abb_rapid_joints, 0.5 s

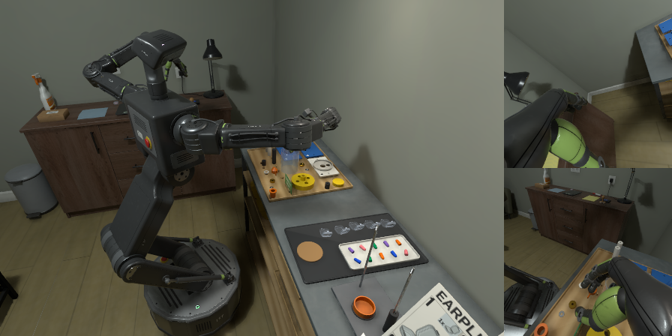R joints 98 51 -108 72 146 -83 -52, 445 -249 206, -51 14 -85, 26 97 1, 30, tips 15 24 124, 23 69 126, 6 69 125, -10 40 66, -22 39 60. L joints 62 115 -35 112 109 -75 7, 309 475 390, 0 1 -100, -100 0 0, 96, tips 15 12 123, 21 -106 124, 4 -106 125, -13 -107 122, -28 -104 102. Torso joints 393. Base. Camera -354 -1001 815, 52 66 -55, 77 -63 -3
T_ROB_R: MoveAbsJ [97.6,50.6,-108.5,71.9,146.4,-83.3,-51.9], vmax, fine, tool0;
T_ROB_R: g_MoveTo 29.7;
T_ROB_R: Set_thumb [14.8,24.4,124.5];
T_ROB_R: Set_index [23.4,69.0,125.6];
T_ROB_R: Set_middle [6.4,69.2,125.3];
T_ROB_R: Set_ring [-9.9,40.1,66.1];
T_ROB_R: Set_little [-21.6,39.1,59.8];
T_ROB_L: MoveAbsJ [61.8,114.8,-34.6,111.6,108.6,-75.3,6.7], vmax, fine, tool0;
T_ROB_L: g_MoveTo 96.0;
T_ROB_L: Set_thumb [15.0,12.0,123.1];
T_ROB_L: Set_index [21.1,-105.6,124.2];
T_ROB_L: Set_middle [4.0,-106.2,125.3];
T_ROB_L: Set_ring [-12.5,-106.9,121.5];
T_ROB_L: Set_little [-28.1,-104.4,102.2];
Set_torso [392.9];
Set_base [0.0,0.0,0.0];

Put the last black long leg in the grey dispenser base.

T_ROB_R: MoveAbsJ [97.9,51.3,-108.5,72.6,146.1,-83.6,-52.2], vmax, fine, tool0;
T_ROB_R: Set_thumb [14.7,24.6,124.9];
T_ROB_R: Set_index [23.5,68.8,125.6];
T_ROB_R: Set_middle [6.4,69.0,125.3];
T_ROB_R: Set_ring [-9.9,40.1,66.0];
T_ROB_R: Set_little [-21.4,39.1,59.8];
T_ROB_L: MoveAbsJ [62.3,115.4,-34.3,112.5,109.0,-75.4,7.2], vmax, fine, tool0;
Set_base [43.5,79.8,10.6];
